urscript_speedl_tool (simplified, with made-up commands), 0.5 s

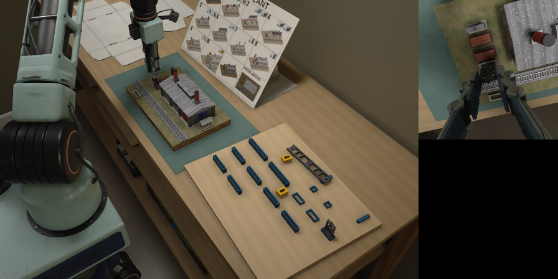R -192 772 1031, -1 100 0, 54 0 -84, 25. Base. Camera 871, -2 73 68, 100 2 0

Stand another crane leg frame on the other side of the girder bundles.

speedl(in_tool([-0.001, 0.000, 0.012, 0.00, 0.00, 0.00]), a=5)
rq_move(255)
set_base([0.000, 0.000, 0.000])
